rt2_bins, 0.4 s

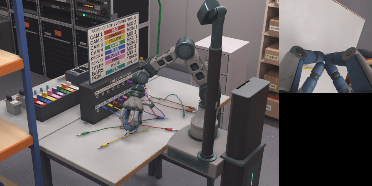R 361 228 947, -18 56 -81, 49 76 42, 7, tips 0 -16 155, 10 0 153, 0 10 153, -15 0 155. Base. Camera -863 1605 2016, 58 -69 -43, -77 -64 0

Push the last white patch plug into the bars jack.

0 146 84 178 126 127 77 255 128 134 124 119 128 121 128 119 122 137 128 122 128 128 128
